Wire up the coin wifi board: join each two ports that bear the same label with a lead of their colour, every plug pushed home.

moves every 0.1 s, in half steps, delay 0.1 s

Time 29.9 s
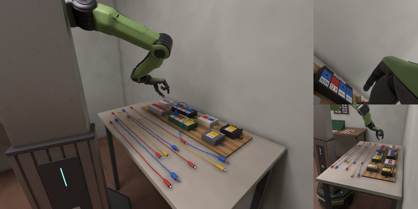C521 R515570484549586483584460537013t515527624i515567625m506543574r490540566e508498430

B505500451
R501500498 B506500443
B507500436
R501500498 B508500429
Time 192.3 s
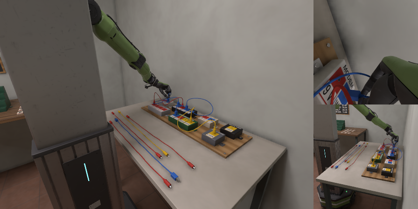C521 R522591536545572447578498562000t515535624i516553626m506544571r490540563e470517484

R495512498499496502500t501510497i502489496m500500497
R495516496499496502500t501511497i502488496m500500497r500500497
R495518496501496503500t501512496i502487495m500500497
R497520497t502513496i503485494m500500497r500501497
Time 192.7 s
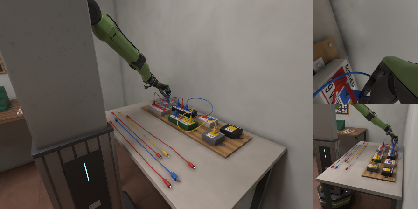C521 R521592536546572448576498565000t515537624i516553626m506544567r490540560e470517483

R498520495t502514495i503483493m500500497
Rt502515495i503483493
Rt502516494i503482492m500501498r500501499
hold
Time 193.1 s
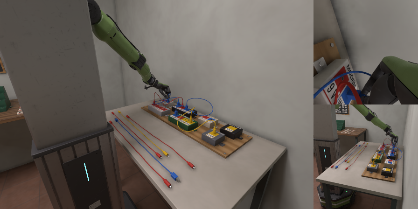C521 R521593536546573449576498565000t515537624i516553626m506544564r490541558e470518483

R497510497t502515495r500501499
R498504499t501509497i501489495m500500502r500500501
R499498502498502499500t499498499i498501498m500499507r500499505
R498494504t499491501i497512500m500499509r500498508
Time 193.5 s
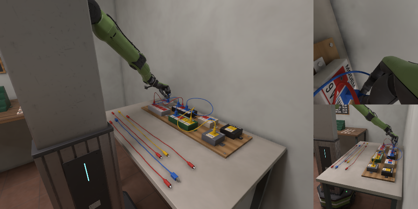C521 R522592536546572448576498565000t516537624i518553626m506545565r490542557e470517483

R498492505t499490501i497514500m500500506r500498507
R494486508500502500500t499491501i497513501m500500502r500499505
R492482507500504500500t500496500i499505500m500500502r500500502
R490476513501504498500t500499500
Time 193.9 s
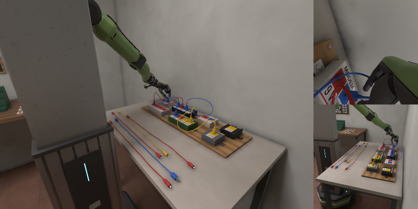C521 R521590537545572447577498563013t515527625i515567625m506544572r490540566e470517484

R485470518501504498500i500499500
R481462522498504499500m500500501
R475454526498504499500
R459436532502498495500
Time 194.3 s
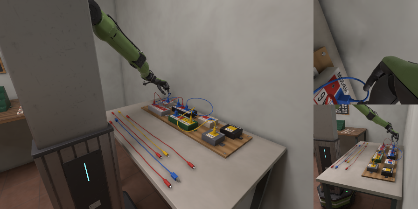C521 R517584541545571445579497561013t515527625i515567625m506544574r490540566e470515486

R439426532506490492500
R412454519510482498500
R391492503513478506500
R382524488513476515500
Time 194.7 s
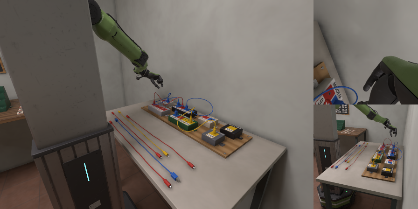C521 R503573547551573454573492568013t515527625i515566625m506544574r490540566e474514484

R384544476515478520500
R389554465515478524500
R394556458514480528500
R397556451512480532500
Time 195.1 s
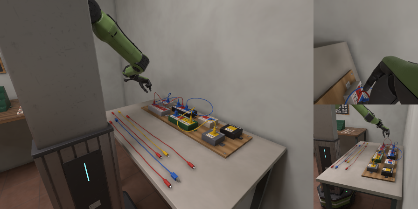C521 R479581542546584471562493578013t515527625i515566625m506544574r490540566e475519475

R398556445513480534500
R400552439511480538500
R403548434510478540500
R404542430509478544500
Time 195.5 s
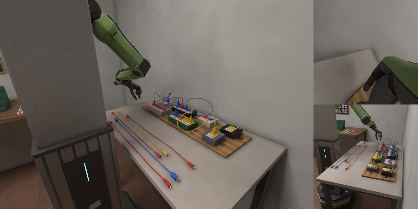C521 R455594529523596486548501588013t515527625i515566625m506544574r490540566e478525459

R405538424508478545500
R406532422505476546500
R407526420505476546500
R407518418506478549500
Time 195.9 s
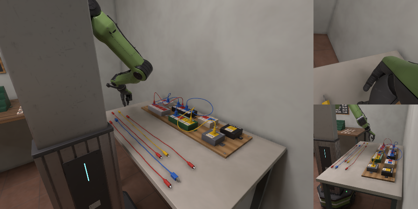C521 R434600513493599492530510595013t515527625i515566625m506544574r490540566e481526445

R409514415507480552500
R410508413507480552500
R411502411509484552500
R415496407512488551500
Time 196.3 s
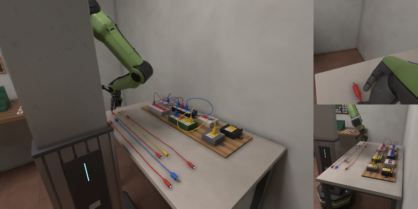C521 R414601496458591494513513598013t515527625i515566625m506544574r490540566e480527427

R425492409514490546500
R456492438511496529500
R486496474
R502500496501500503500
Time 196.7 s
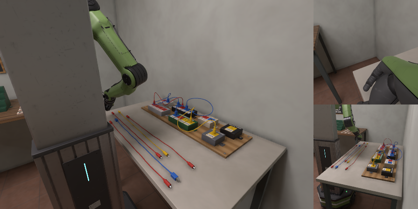C521 R402599484440580497506508599013t515527625i515566625m506544574r490540566e476527414

hold
hold
hold
hold
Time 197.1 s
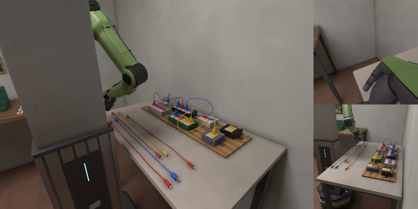C521 R403599484439579497506508599013t515527625i515566625m506544574r490540566e476527413

R499500497
R499502497
hold
hold
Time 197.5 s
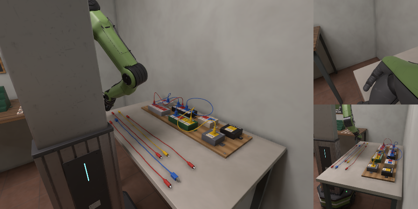C521 R403600483439579497506508599013t515527625i515566625m506544574r490540566e476527413

hold
B500500497
B502500489
B503500477
R502500501 B505500464
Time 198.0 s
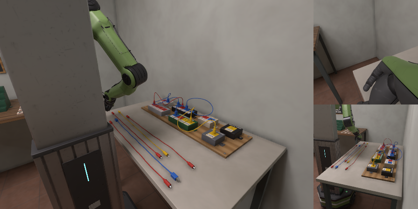C521 R403600484439579498507508599013t515527625i515566625m506544574r490540566e476527412

B507500453
B508500444
B509499436
B510499429
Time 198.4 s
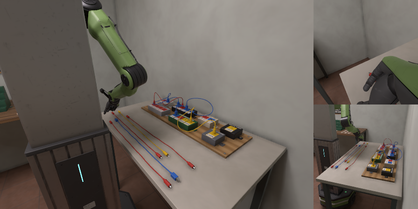C521 R415600485440579507522508597013t515527625i515566625m506544574r490540566e476527402

R501500498 B511499424
B511499422
B511499421
B511499422
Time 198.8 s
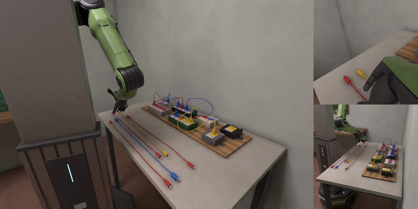C521 R433600484443579520543508590013t515527625i515566625m506544574r490540566e473527389

B511499424
B510499430
B509499437
B508499445
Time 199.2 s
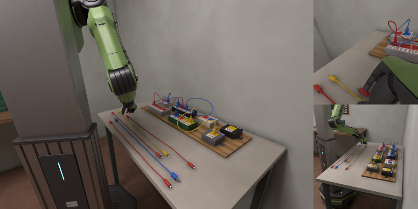C521 R448600479448579532562508578013t515527625i515566625m506544574r490540566e468527378

B507500455
B505500465
R499500502 B503500477
B501500489
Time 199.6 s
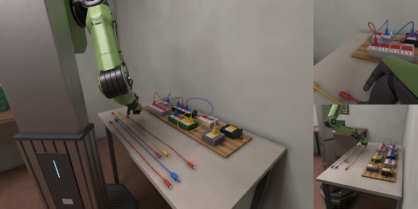C521 R456600476452579538570508571013t515527625i515566625m506544574r490540566e465527374

R497500501
hold
hold
hold
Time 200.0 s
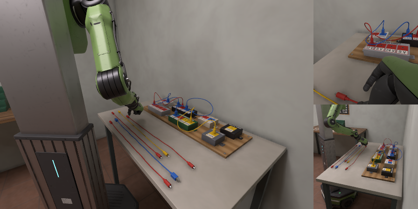C521 R457600475453579539572508569013t515527625i515566625m506544574r490540566e463527373

R502474496502496501500
R499450497506494501500
R480442520512496503500
R457456546518500504500
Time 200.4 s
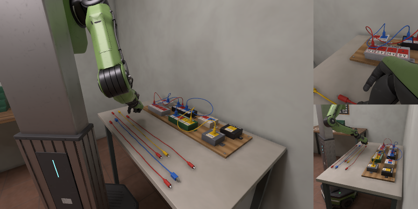C521 R457595475452578540570507571013t515527625i515566625m506544574r490540566e467524371

R448502551515504500500
R452552542510506498500
R470574522
R490568507501502498500
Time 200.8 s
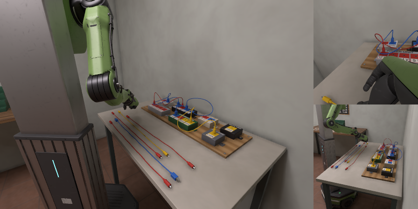C521 R447596485453574549572500569013t515527625i515566625m506544574r490540566e450533378

R503542499498500499500
hold
hold
hold
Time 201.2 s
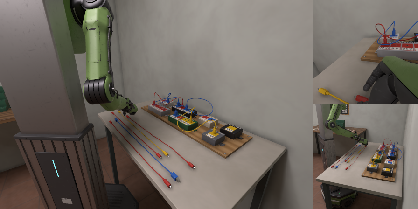C521 R447604485454574549572500569013t515527625i515566625m506544574r490540566e449535380

R501514512
R504528524498500499500
R504532520
R501526507
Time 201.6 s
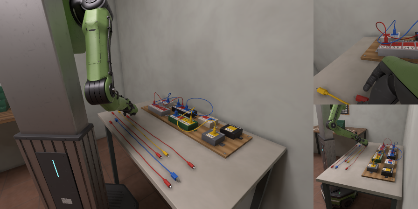C521 R447607487454575548572500569013t515527625i515566625m506544574r490540566e448536383

R500518500500500500500
R500510500
R503504503
R505502504
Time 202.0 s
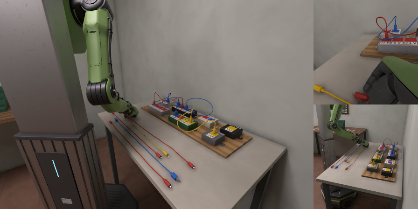C521 R448611488454575548572500569013t515527625i515566625m506544574r490540566e448538386

R506500507t500501500
R506500507
R507500508500500500500t499503499
R506502505
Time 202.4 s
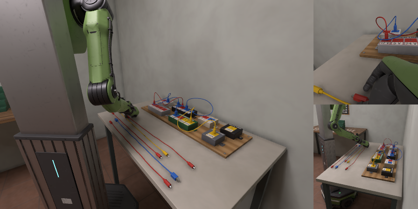C521 R449611489455575548573500569014t516526625i515566625m506544574r490540566e449538387

hold
R498504499
R496506498
R498506499
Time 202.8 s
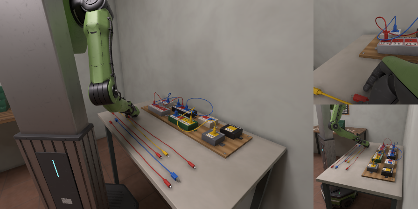C521 R449611490455575548573500569012t516528624i515566625m506544574r490540566e449538387

hold
Rt498499501
hold
hold
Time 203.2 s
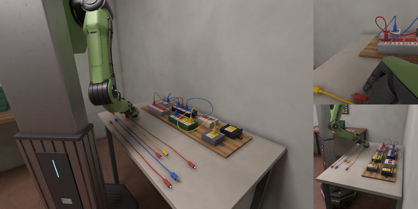C521 R449611489455575548573500569011t516529624i515566625m506544574r490540566e449538387

R499506502t497498501
hold
R499508502
R499510502t497497500
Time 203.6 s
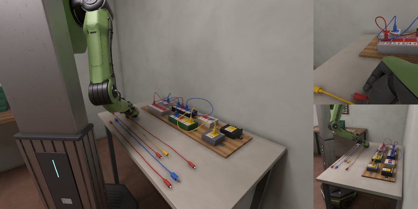C521 R449611489455575548573500569011t516529625i515566625m506544574r490540566e449538387

hold
R499510502t496496500
hold
R499510502t496496501
Rt497499501i500497500
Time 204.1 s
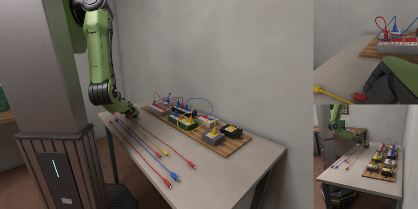C521 R449611489455575549573500569011t516529624i515566625m506544574r490540566e449538387

Rt498503500i500495500
Rt499504500
Rt499505500i501494500
Rt499500500i501494500
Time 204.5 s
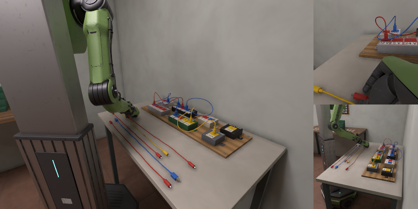C521 R449611489455575549573500569009t516530624i515563626m506544574r490540566e449538387

Ri501494500
Ri500494500
Ri500494500
Ri500493499
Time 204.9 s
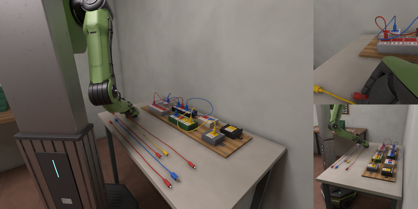C521 R449611489455575548573500569006t517530624i516557626m506544574r490540566e449538387

Rt499507498i501492497
Rt500514497i503486495m500500497r500500497
Rt500520494i503481492
Rm500500497r500500497
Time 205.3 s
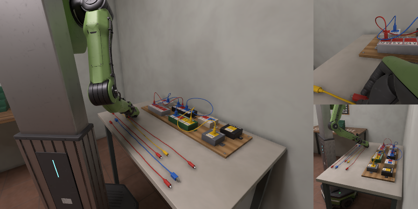C521 R449611489455575548573500569004t517530624i517554626m506544573r490540565e449538387

Rm500500497r500500497
Ri495484493m500500497
Rt500517495i493488494m500500497r500500497
Rt500511498i492493497m500500497r500501497
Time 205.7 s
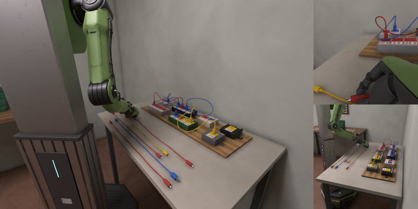C521 R449611489454575548573500569001t516531624i526551626m506544569r490540561e449538387

Rt499509498i493494497m500500497r500501498
Rt500510498i498491497m500500499
Rt500512497i501488496
hold
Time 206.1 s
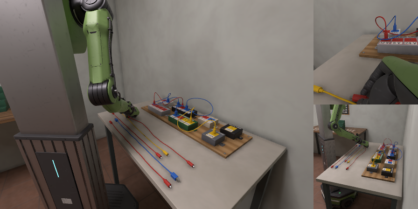C521 R449611489454575548573500569003t516531625i517554626m506544566r490541559e449538387

Rt500514496i502486495r500501500
Rt500515496i502485494m500500499
Rt500517495i502484493r500501499
Rt501518495i503483493m500501498
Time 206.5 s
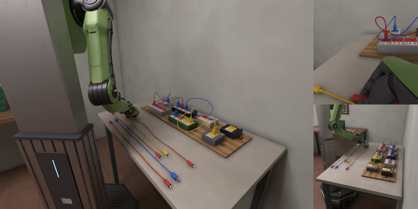C521 R449611489454575549573500569003t516531625i517553626m506544566r490542559e449538387

Rr500497499
hold
hold
Rr500498501
